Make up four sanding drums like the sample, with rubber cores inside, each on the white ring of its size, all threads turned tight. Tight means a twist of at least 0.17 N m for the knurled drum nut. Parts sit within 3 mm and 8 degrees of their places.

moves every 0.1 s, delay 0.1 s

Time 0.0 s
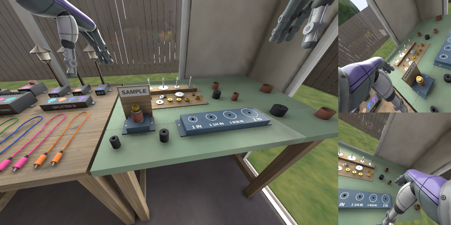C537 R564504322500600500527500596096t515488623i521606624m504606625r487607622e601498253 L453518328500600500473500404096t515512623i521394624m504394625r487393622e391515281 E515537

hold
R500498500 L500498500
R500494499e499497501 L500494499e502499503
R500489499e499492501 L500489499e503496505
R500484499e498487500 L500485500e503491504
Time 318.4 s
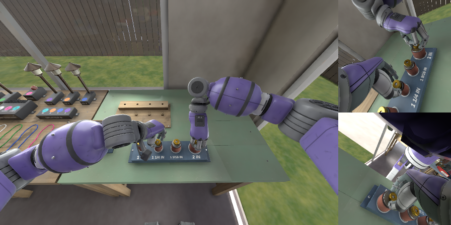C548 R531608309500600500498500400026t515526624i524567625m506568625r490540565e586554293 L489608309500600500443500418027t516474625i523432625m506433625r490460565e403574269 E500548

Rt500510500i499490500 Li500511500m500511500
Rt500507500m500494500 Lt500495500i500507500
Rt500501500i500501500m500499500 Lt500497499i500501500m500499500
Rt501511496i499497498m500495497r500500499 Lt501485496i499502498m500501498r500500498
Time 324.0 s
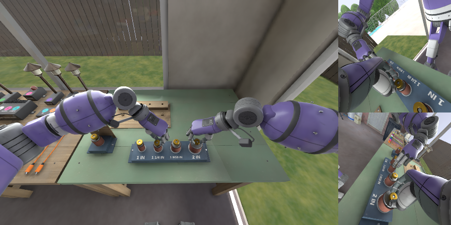C548 R531608309500600500404500527016t513531624i523562625m506562625r490543556e615551264 L490608310500600501405500532005t508461622i523437626m506446622r490457556e406563281 E500548

Lt510484495i498513496m500501500
Lt510482493i498514495m500502499
hold
Lm500502499
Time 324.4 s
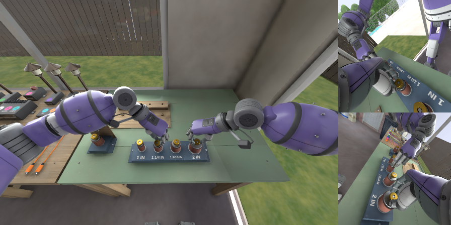C548 R531608309500600500404500529016t513531624i523561625m506562625r490543556e616551264 L490608310500600501405500532004t508461622i523437626m506447621r490457556e406563281 E500548

hold
Rt508525491i498490496
hold
Rt505514496i499494498m500494498 L498501495499498500500t509483494m500502500
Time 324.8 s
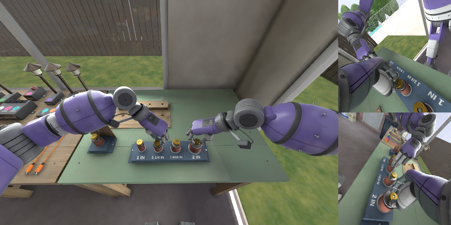C548 R531608309500600500404500529016t513531624i523561625m506562625r490543556e616551264 L489608310500600501405500532003t508460622i524437626m506448621r490457556e406563281 E500548

Rt500501500i500499500m500499500 L498501495499492500500
R499500499500497500500t500499500i500501500m500501500 L498501495499486501500t508484495i498514496
R500500500501491500500t500499500i500502500m500502500 L499501495499483501500t508485495
R501500500501480500500t501499500i500503500m500503500 L499501496499486500500t505492498i499507498m500501500
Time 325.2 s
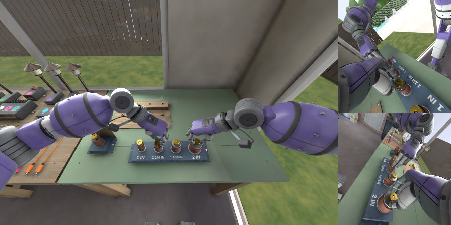C548 R531608309499600500403499524020t512528625i524563625m506563625r490543556e616551264 L489608310500600500401500514002t507460622i524438626m506448622r490457556e403563278 E500548

R501500500500466499500t501499500i500503500m500503500 L499501496499492500500t502500500i500500499m500500499
R500500500500457499500t500497499i500503500m500503500 L499502496500495500500t502501500i500498500m500499500
R500500500500454500500 L499502496500491501500t502502500i500498500m500498500
R500499500500462500500t501498500m500502500r500499504 L498501497499488501500t503502500i500498500m500498500
